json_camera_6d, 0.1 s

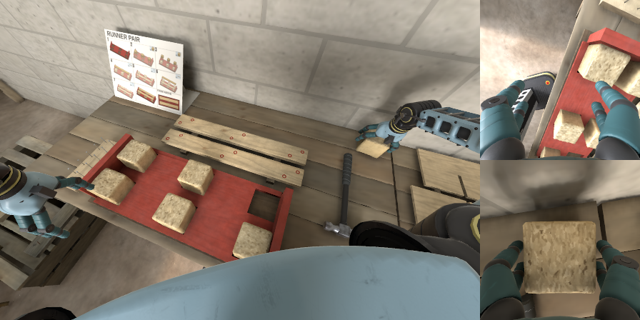R 559 -80 716, 17 26 95, 87 41 -27, 106, tips 19 -61 131, 19 61 131, -19 61 131, -19 -61 131. L -421 119 429, 0 54 84, 4 -84 54, 103, tips 19 59 131, 19 -59 131, -19 -59 131, -19 59 131. Base. Head -13 57. Camera 583, 0 -54 -84
{"right": {"position": [0.559, -0.080, 0.716], "rotation": [0.463, -0.873, 0.154, 0.870, 0.414, -0.267], "gripper": 0.106, "thumb": [0.019, -0.061, 0.131], "index": [0.019, 0.061, 0.131], "middle": [-0.019, 0.061, 0.131], "ring": [-0.019, -0.061, 0.131]}, "left": {"position": [-0.421, 0.119, 0.429], "rotation": [-0.999, -0.031, 0.020, 0.037, -0.842, 0.538], "gripper": 0.103, "thumb": [0.019, 0.059, 0.131], "index": [0.019, -0.059, 0.131], "middle": [-0.019, -0.059, 0.131], "ring": [-0.019, 0.059, 0.131]}, "base": [0.000, 0.000, 0.000], "head": [-0.233, 1.000]}

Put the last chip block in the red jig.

{"right": {"position": [0.558, -0.080, 0.716], "rotation": [0.462, -0.874, 0.152, 0.870, 0.414, -0.267], "gripper": 0.100, "thumb": [0.019, -0.057, 0.131], "index": [0.019, 0.056, 0.131], "middle": [-0.019, 0.056, 0.131], "ring": [-0.019, -0.056, 0.131]}, "left": {"position": [-0.421, 0.119, 0.428], "rotation": [-0.999, -0.031, 0.020, 0.037, -0.843, 0.537], "gripper": 0.102, "thumb": [0.019, 0.060, 0.131], "index": [0.019, -0.059, 0.131], "middle": [-0.019, -0.060, 0.131], "ring": [-0.019, 0.060, 0.131]}, "base": [0.000, 0.000, 0.000], "head": [-0.233, 1.000]}
